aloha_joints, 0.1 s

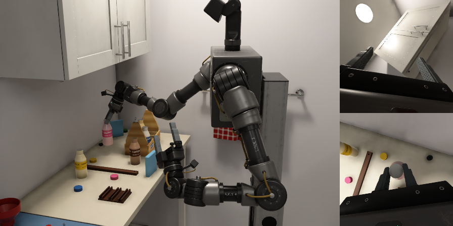R joints 46 3 37 70 3 -91 124, 700 -444 204, 47 17 -87, 33 -94 0, 32. L joints -25 22 9 121 -31 63 111, 304 238 379, 26 -59 77, 56 -55 -62, 110. Torso joints 936. Base. Camera 169 1517 824, 9 -96 -28, -100 -9 -1
[-0.438, 0.379, 0.155, 2.104, -0.543, 1.106, 1.942, 1.00, 0.794, 0.053, 0.647, 1.224, 0.048, -1.591, 2.172, 0.29, 0.936, 0.000, 0.000, 0.000]

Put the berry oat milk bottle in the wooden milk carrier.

[-0.441, 0.379, 0.157, 2.104, -0.542, 1.110, 1.943, 1.00, 0.713, 0.068, 0.644, 1.428, 0.116, -1.683, 2.223, 0.00, 0.936, 0.000, 0.000, 0.000]
